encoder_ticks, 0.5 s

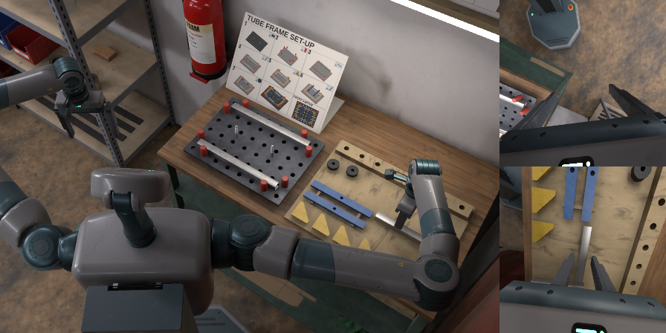R joints 76 112 -85 107 -87 80 -59, 275 -710 86, 0 1 -100, 81 -59 0, 41. L joints 115 47 -102 115 -72 89 -114, 524 236 238, 0 0 -100, 0 100 0, 128. Torso joints 709. Base. Camera -490 -259 1510, 57 1 -82, -2 -100 -2
2912,3324,1080,3266,1059,2963,1375,41,3358,2586,890,3360,1231,3062,753,128,709,0,0,2048

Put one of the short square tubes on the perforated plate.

2899,3321,1044,3257,1045,2916,1368,41,3358,2586,890,3360,1230,3062,753,128,709,0,0,2048
